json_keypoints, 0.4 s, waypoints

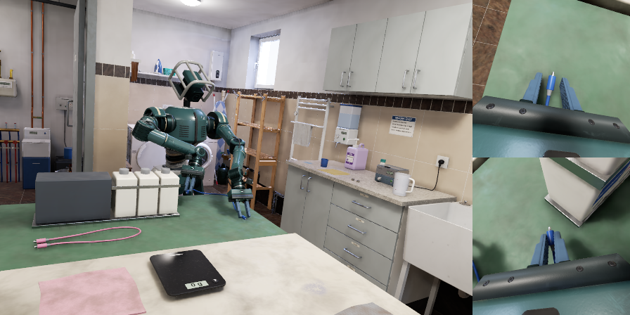R 461 -203 947, 45 -46 -77, -71 -70 0, 12. L 699 -38 879, 63 -14 -77, -21 -98 1, 35. Base. Camera 1784 -998 1405, -77 62 -18, 61 79 10
{"right": {"points": [407.3, -147.8, 1038.6, 472.8, -191.5, 946.7, 450.0, -214.2, 946.8]}, "left": {"points": [624.3, -20.3, 971.1, 693.6, -64.3, 879.3, 705.2, -11.0, 878.8]}, "base": [0.0, 0.0, 0.000]}

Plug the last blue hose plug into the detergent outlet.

{"right": {"points": [407.0, -148.0, 1038.9, 468.3, -196.0, 947.0, 454.1, -210.1, 947.1]}, "left": {"points": [622.6, -19.7, 962.9, 691.4, -64.3, 871.2, 703.5, -11.1, 870.6]}, "base": [-0.3, -0.2, 0.000]}
